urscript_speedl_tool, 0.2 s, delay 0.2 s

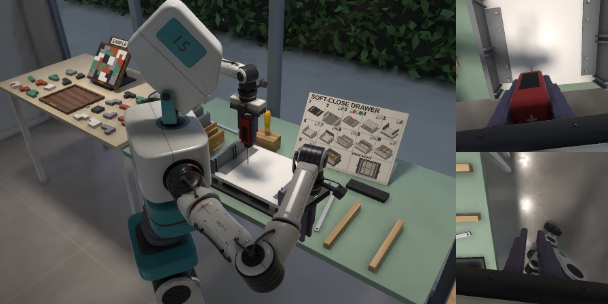R 182 813 791, -1 100 0, -76 0 -65, 18. L 47 802 1291, -1 100 0, 80 1 -61, 42. Base. Camera 1027, -2 56 83, 100 4 0

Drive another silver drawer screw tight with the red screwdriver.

speedl(in_tool([0.000, 0.000, 0.000, 0.00, 0.00, 0.00]), a=5) # right
rq_move(219) # right
speedl(in_tool([-0.010, 0.245, 0.015, 0.00, -0.01, 0.08]), a=5) # left
rq_move(191) # left
set_base([0.000, 0.000, 0.00])
